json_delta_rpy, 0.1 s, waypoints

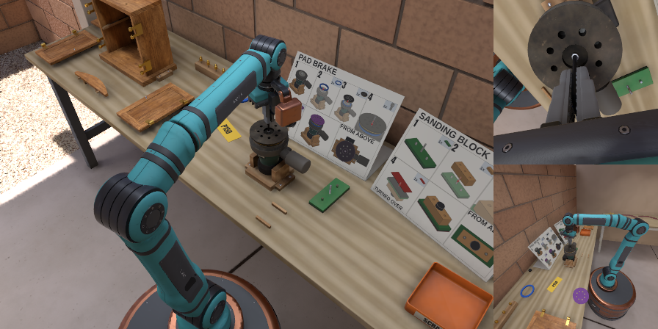R 501 29 248, 0 0 -100, 91 -41 0, 5. Base. Camera -327 -559 1084, 54 45 -71, 60 -80 -5

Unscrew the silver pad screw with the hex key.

{"arm": {"position": {"x": 2.9, "y": 0.1, "z": -1.0}, "rotation": {"roll": 0.0, "pitch": 0.2, "yaw": 48.8}, "grip": 0.00}, "base": {"forward": 0.1, "left": 0.1, "turn_left": 0.0}}
